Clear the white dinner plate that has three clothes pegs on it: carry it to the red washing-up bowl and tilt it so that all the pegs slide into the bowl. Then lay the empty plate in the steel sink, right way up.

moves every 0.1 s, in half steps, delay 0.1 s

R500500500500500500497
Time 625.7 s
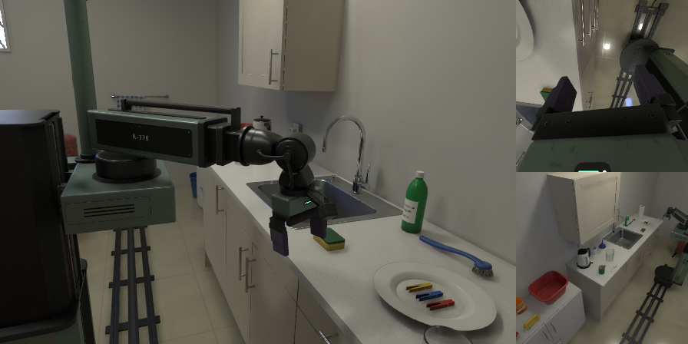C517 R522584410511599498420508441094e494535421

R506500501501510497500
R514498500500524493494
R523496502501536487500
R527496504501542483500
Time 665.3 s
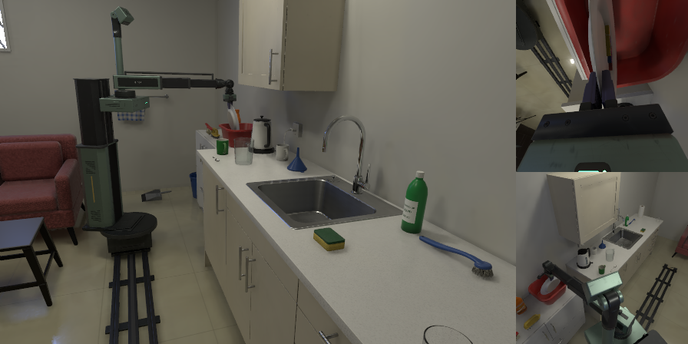C517 R448573945499600499593502536006e427524939

R540492514490500528500
R525490510492502524500
R500490500492502520500
R484492494493500514500
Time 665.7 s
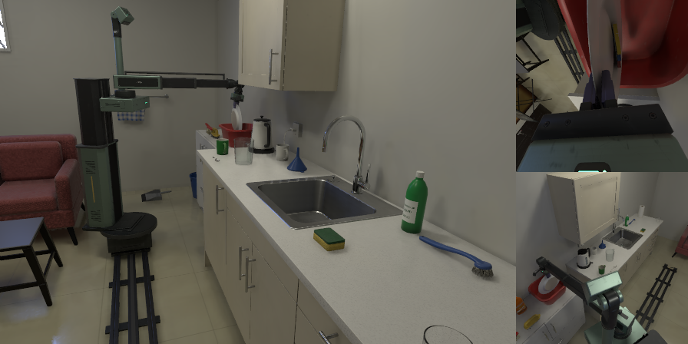C517 R455572948478597491591523534005e442524945

R487494494497500509500
hold
R500500500
hold
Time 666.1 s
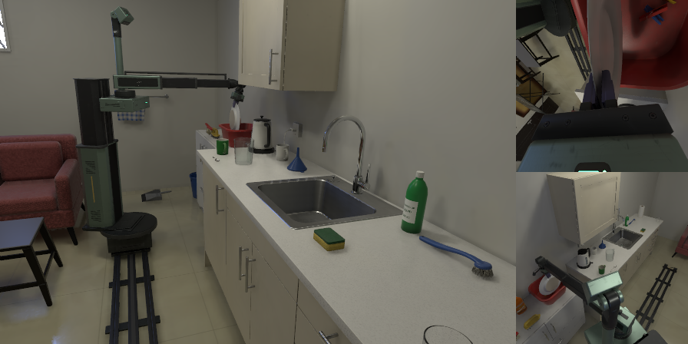C517 R453571947473596489590529533005e442524945

R499498498499500503500
hold
R500500500
hold
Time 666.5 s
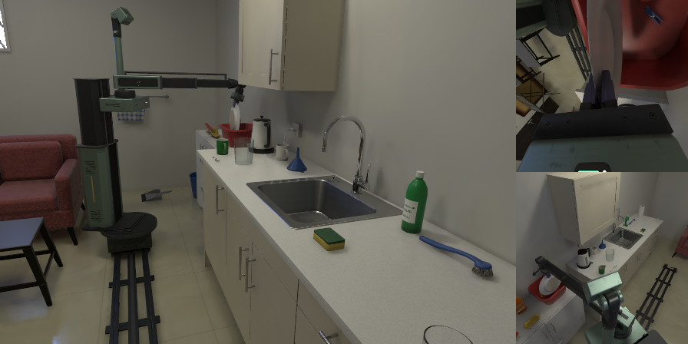C517 R453571947472595489589530533005e442524944

R498500501499500503500
hold
hold
hold
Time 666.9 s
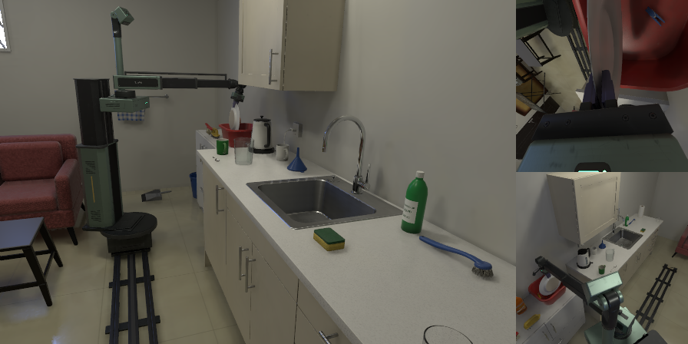C517 R453571947471595489589531533005e443525945

hold
R500498500
hold
hold
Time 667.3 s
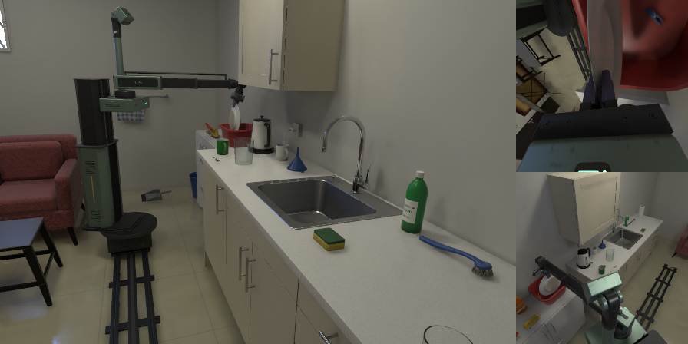C517 R453571947471595489589531533005e443525945

hold
R512502504504500492500
R522506507508500483500
R499508498508500476500
